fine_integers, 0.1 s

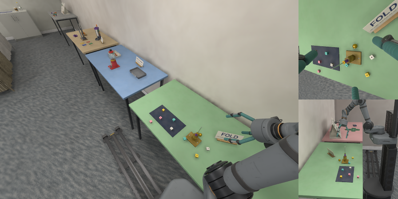R 529 78 257, 24 47 -85, 52 -80 -30, 128. Base. Camera -1 221 831, 51 45 -74, 66 -75 0
52851,7850,25725,-25911,-6707,-5077,12799,0,0,0

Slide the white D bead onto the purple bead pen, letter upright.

52851,7850,23825,-25919,-6712,-5083,12800,0,-1,0
